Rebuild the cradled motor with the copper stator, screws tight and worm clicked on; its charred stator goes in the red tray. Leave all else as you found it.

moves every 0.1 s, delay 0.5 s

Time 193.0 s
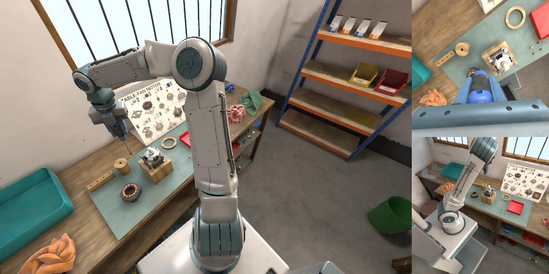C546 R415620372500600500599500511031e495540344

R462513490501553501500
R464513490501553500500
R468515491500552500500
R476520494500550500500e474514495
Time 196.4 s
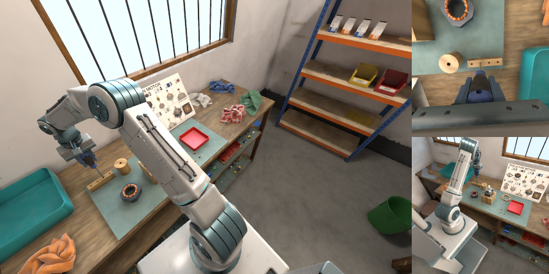C546 R377652362499600501432500426031e453557336

R500502500
hold
hold
hold
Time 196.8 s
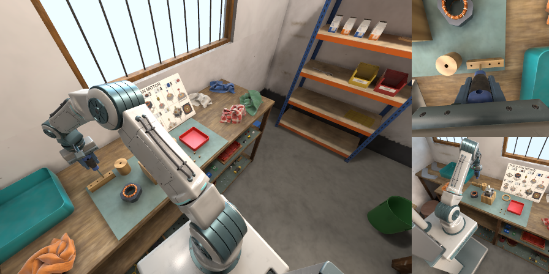C546 R377657362499600501432500426031e452558337

hold
R500494500
R501486500
R501474500
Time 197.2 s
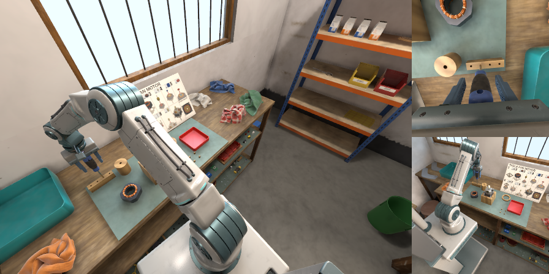C546 R377658362499600501432500427058e451559337

R502465500
R507464502
R515469504500499500535
R528479506
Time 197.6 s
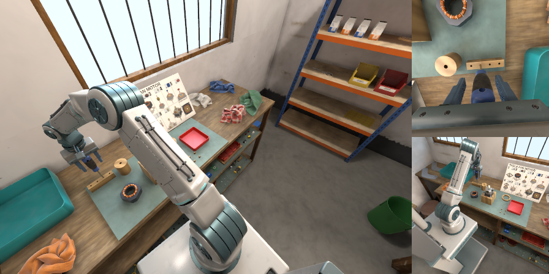C546 R378654362499600501432500427058e452557336

R539488509
R549497511
R555503512e536480500
R557505513
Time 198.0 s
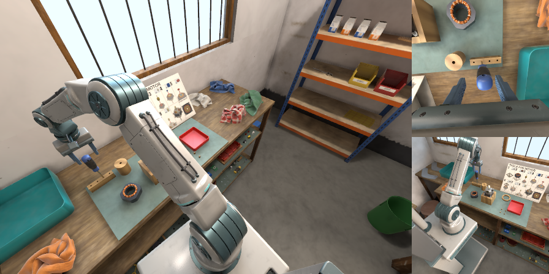C546 R381641363499600501432500427064e458550334

R558505513
R557505512500499499500
R556505512
R549505511
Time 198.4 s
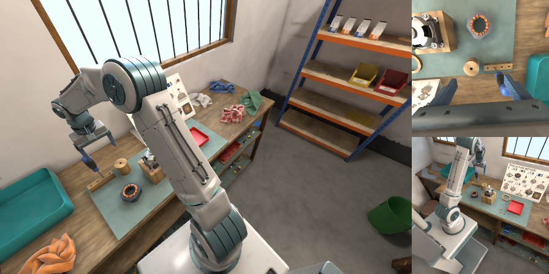C546 R401638367499600501432500426093e472540333

R541504509
R528502507
R517501504
R508501502
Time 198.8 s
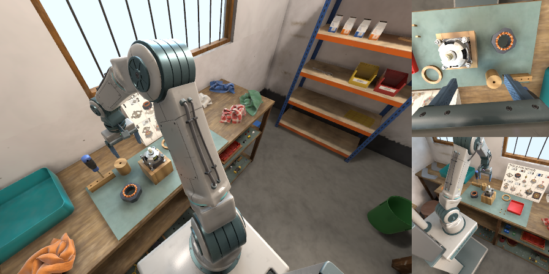C546 R426641373499600501433500426093e486534330

hold
hold
hold
R500504500
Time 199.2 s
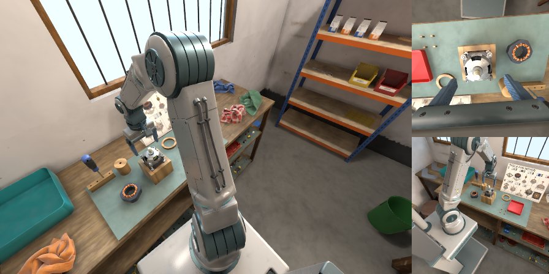C546 R439642376499600501433500426093e492531328

R500510500
R500519500
R500526500
R500527500
R500523500
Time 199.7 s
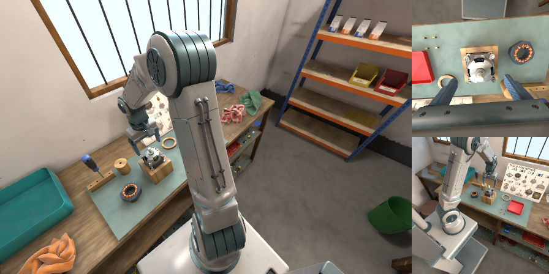C546 R440642376500600501433501426093e492531329

R500518500
R500513499
R500509500
R500505500
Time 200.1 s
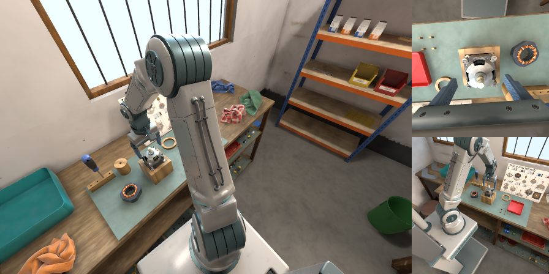C546 R440651376500600501433501426093e489535334

R500502500
hold
R500500500500500500460
R500500500500500500460
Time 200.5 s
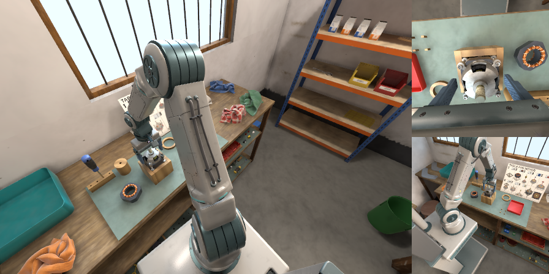C546 R440659376500600501433500426093e487537337

R500500500500500500460
R500500500500500500490
R500500500500500500490
R500500500500500500490
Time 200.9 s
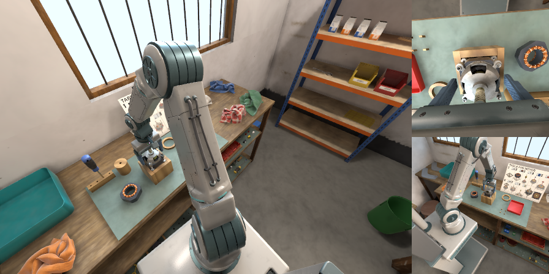C546 R439660376500600501433501426078e486538337

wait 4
R500499500
R500498500
R500495500
R500493500
R500493500
R500494500
R500494500
hold
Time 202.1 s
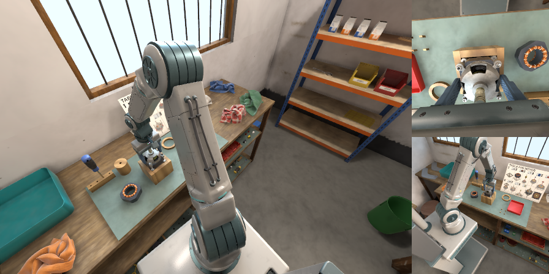C546 R439659376500600501433501426078e487537337

R500496500
hold
hold
hold
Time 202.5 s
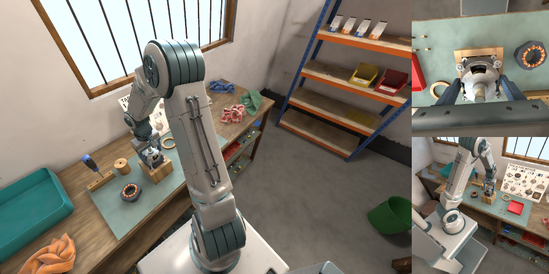C546 R440657376500600501433501426078e487536336

hold
R500492500
R501484500
R501472500
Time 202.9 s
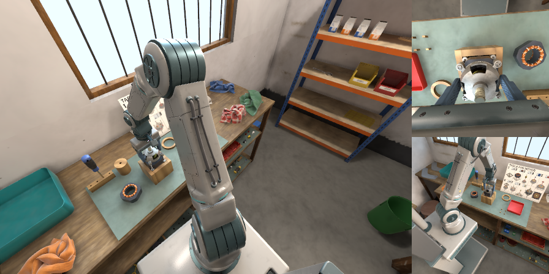C546 R440656376500600501433501426078e488536335

R500463500
R500457500
R500456499
R499455500
R496458500
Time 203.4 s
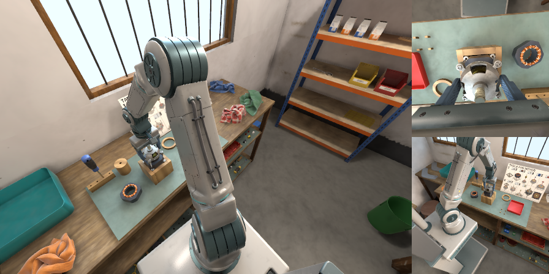C546 R440650376500600501433501426078e490534332

R485465500e502498496
R472475501e494504506
R457486502
R445494501
